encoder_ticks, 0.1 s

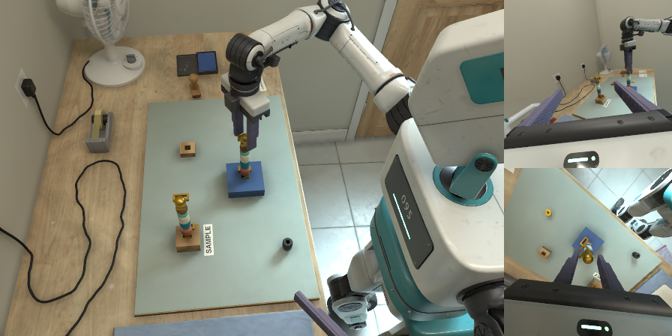R joints 119 61 -100 105 -72 101 -164, 421 -309 210, 0 0 -100, -48 88 0, 45. L joints 1 44 22 134 -77 56 -30, 424 175 293, 56 -83 -7, -83 -55 -6, 128. Torso joints 380. Base. Camera 488 386 1015, -7 -60 -80, -99 11 1
3406,2740,908,3240,1228,3200,179,45,2058,2551,2300,3577,1169,2686,1703,128,380,0,0,2048

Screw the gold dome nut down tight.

3406,2740,909,3240,1229,3200,179,5,2058,2551,2300,3577,1169,2686,1703,128,380,0,0,2048
